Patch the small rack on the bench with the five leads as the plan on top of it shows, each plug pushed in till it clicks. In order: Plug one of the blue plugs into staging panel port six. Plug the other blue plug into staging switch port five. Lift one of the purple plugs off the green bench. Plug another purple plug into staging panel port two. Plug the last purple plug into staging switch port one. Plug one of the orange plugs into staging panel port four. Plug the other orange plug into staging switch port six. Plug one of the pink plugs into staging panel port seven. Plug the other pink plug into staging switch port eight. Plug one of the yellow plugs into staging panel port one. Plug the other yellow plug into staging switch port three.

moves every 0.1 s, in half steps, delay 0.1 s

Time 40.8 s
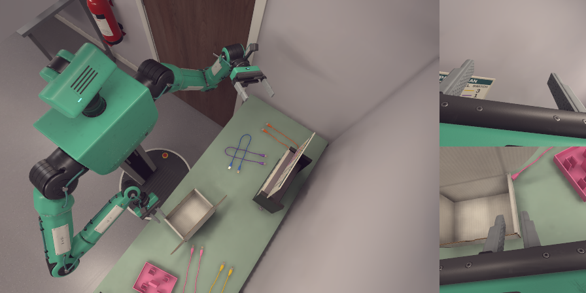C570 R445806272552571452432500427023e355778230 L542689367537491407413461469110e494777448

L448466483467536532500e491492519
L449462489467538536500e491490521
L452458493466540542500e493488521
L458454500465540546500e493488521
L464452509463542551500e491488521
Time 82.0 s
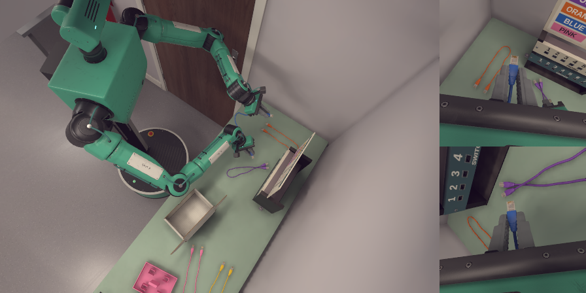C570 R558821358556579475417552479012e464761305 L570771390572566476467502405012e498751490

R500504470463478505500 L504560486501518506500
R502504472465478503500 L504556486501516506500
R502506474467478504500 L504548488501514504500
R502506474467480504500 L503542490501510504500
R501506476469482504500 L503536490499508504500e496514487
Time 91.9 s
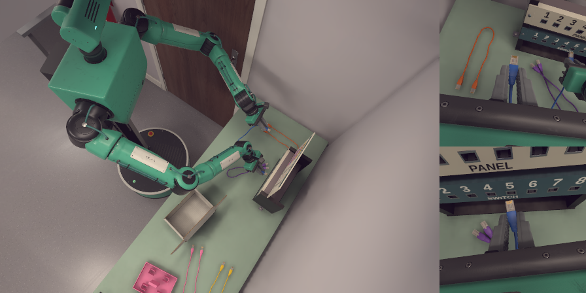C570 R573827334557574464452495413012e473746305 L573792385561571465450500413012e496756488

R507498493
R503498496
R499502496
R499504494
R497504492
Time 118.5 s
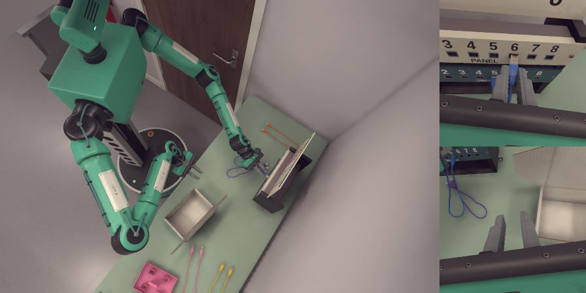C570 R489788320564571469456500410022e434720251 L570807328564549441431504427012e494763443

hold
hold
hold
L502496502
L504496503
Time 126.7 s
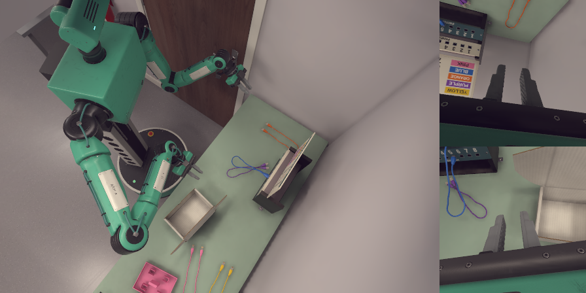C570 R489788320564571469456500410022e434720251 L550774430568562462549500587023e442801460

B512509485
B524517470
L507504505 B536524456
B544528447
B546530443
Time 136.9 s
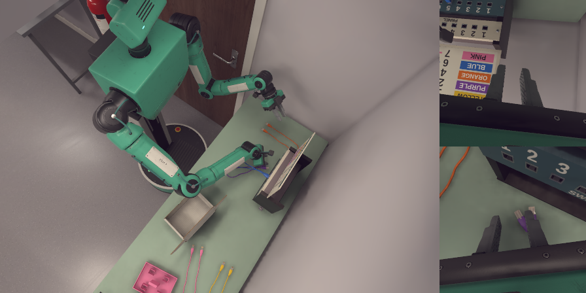C570 R580836355557582501502500400035e475762304 L590774391554562443572500569023e496801451

R515518496
R517520496
R513520496498502500500
R511518495
R508516499
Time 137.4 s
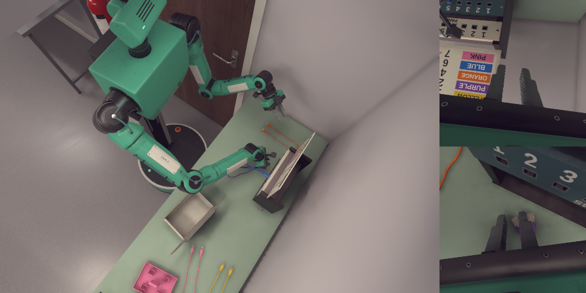C570 R585842354556583500501499400018e478763309 L590774391554562443572500569023e496801451

R506516499
R504514499
hold
R498500500
hold
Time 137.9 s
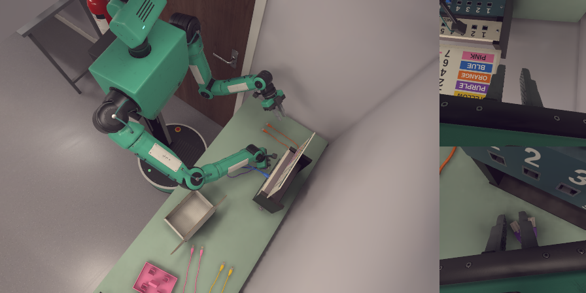C570 R586845354556583500501499400018e479764312 L590774391554562443572500569023e496801451

hold
R496504499502500500500
R496512501
R496514501
R496508499
R498504498
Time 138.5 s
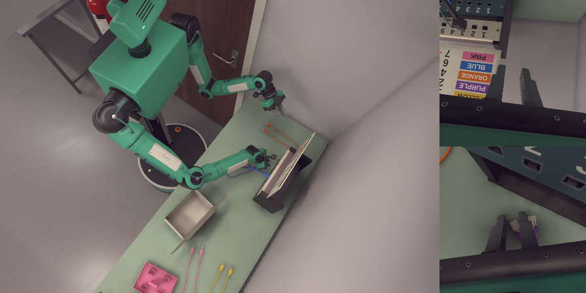C570 R585848354556583501501500400018e479765313 L590774391554562443572500569023e496801451

R498500500500498498500
hold
R496496499500500500481
hold
R498498500
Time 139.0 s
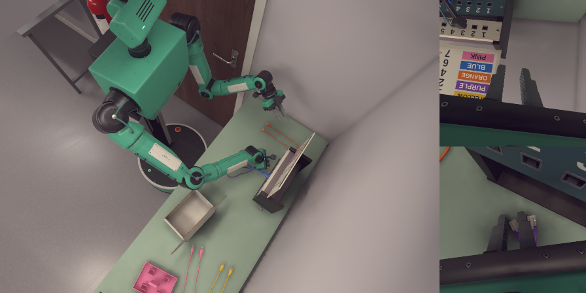C570 R585848354556583501502500400010e478765313 L590774391554562443572500569023e496801451

hold
hold
hold
R500482518
R501466538
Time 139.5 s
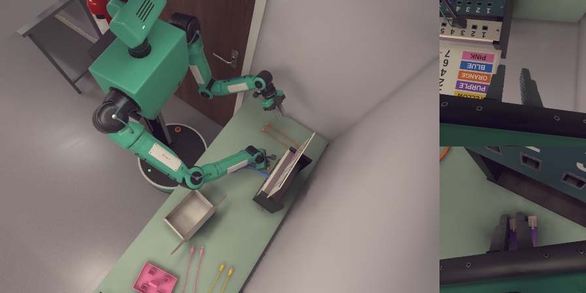C570 R585847356556583502502500400010e479765313 L590774391554562443572500569023e496801451

R500448555
R502434561
R501412551e524468499
R499394536e525456483
R500380518
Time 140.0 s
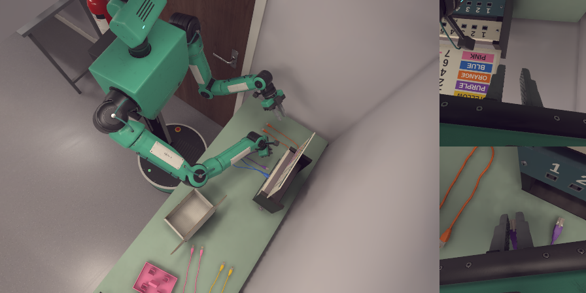C570 R587826369557582501502500400010e484758313 L590774391554562443572500569023e496801451

R497378506
R496376499
R496378499500498500500
R498374502502492500500
R499376504502486498500
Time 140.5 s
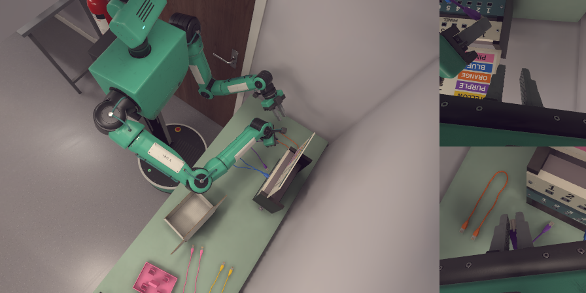C570 R587792370556582503504501400010e487744304 L590774391554562443572500569023e496801451

R499376504503480496500
R497374506505476497500
R495376505507474495500
R497378506507472495500
R497376508507468495500
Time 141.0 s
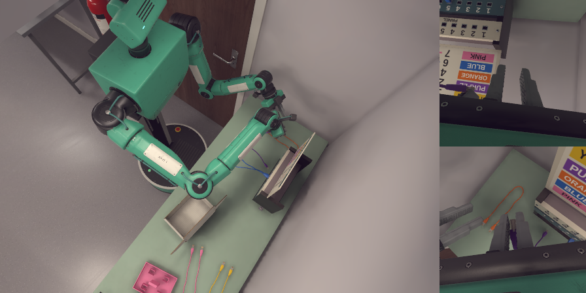C570 R587759371557580520527505404010e489729297 L590774391554562443572500569023e496801451

R497374508507466495500
R495374505507466493500
R495376507507466493500 L496494499
R493374507509464495500 L496474499500502500500
R491376505509462495500 L492452497502504500500
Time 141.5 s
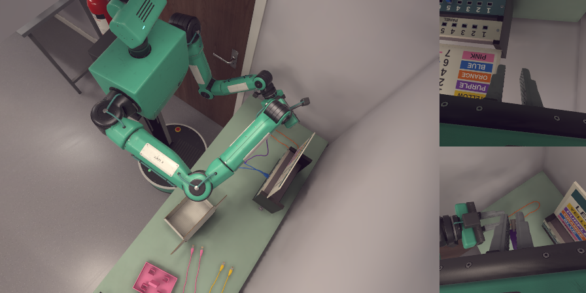C570 R586721374549574546560509421010e490715295 L589771391553562443573500568023e497800451

R484376500507462493500 L481436491502504500500
R473382494507462493500 L464428483502506500500
R452388483509462493500 L438430467504510503500
R431402472509462493500 L416440454504512503500e515486454
R411424457507462493500 L401454446504512503500
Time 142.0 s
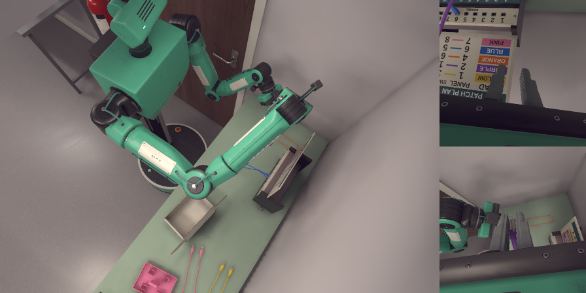C570 R574691370533567566585509449010e490705293 L574754383548565440578500562023e505796443

R396444447507462495500 L391466442504514503500
R389468444509462495500 L389480440504514503500
R387488444509462495500 L391488440504516503500
R387500444507462495500 L391494442504516503500
R387506444505464497500 L389498442506516503500e463500461
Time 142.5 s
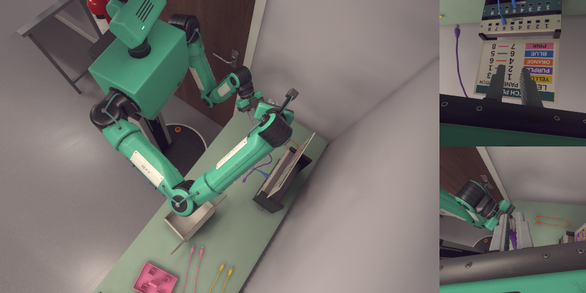C570 R544685354511560579598506482010e478712280 L544750367538568438586498551023e499796433

R390514448505466497500 L391502444506516503500e463500465
R393520453505468497500 L389506444503516505500e486500486
R403524458504472499500 L393514445503516505500e490502497
R412526464504476499500 L396522447504516503500e494502501
R419530471504478499500 L402532452504514503500e495504509
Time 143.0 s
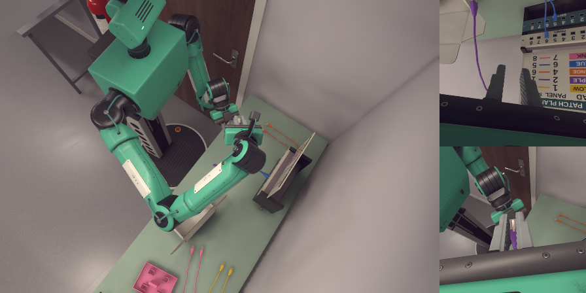C570 R517691342491556582600502509010e463723270 L515754352528572436592498538023e493797429

R427532476502482498500 L411542457503514505500e482510514
R436532481502484500500 L426552464503512505500
R442530484502486500500 L438560469502510502540
R449528487500488500500 L452566479502510502540
R457526490500490500500 L465568487502508502540
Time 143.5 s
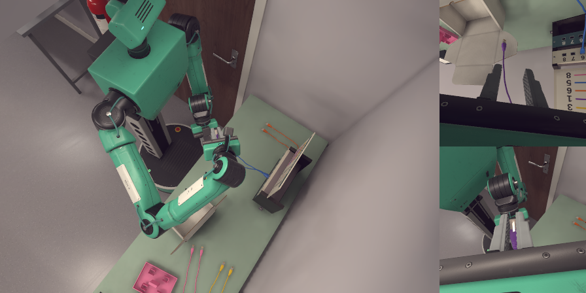C570 R501699336481554582597501522010e451733266 L497770343520574436596500529063e486800436

R465524493500492498500 L479564493500506502536
R471520494500494500500 L484562496500506502500
R484508498 L490554499
R494502501 L496548501500502500500
L497540504
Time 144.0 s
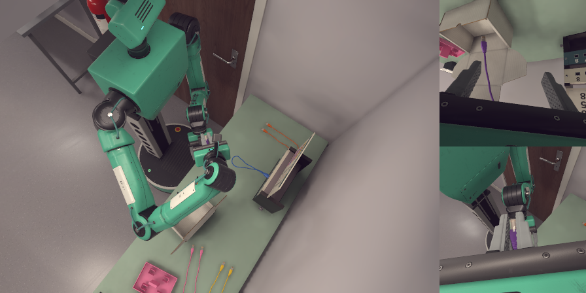C570 R496702335478554581597500526010e446736264 L494785341517575436597500526090e482803448

L499532504
L499518504
hold
hold
hold
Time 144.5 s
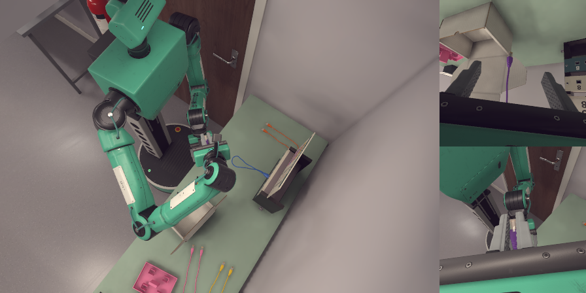C570 R496702335478554581597500526010e446736264 L494789341517575436597500526090e482804452

hold
hold
R501500508
hold
R499498506
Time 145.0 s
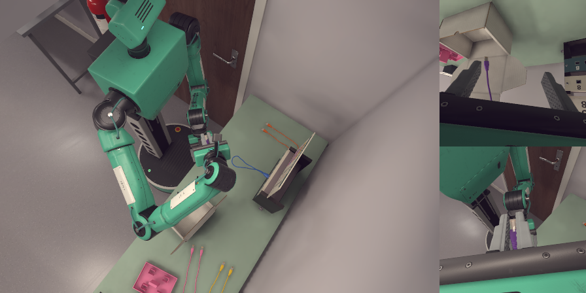C570 R496703335478554581597500526010e446736264 L494789341517575436597500526090e482804451

hold
hold
hold
hold
hold
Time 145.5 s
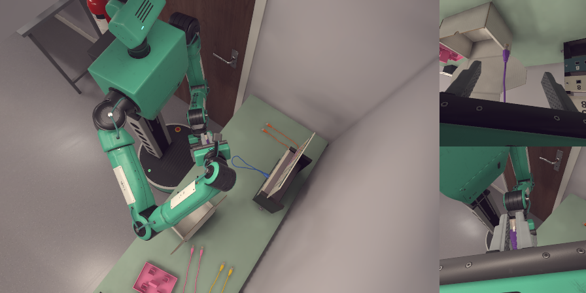C570 R496702335478554581597500526010e446736264 L494789341517575436597500526090e482804451

hold
hold
hold
hold
hold
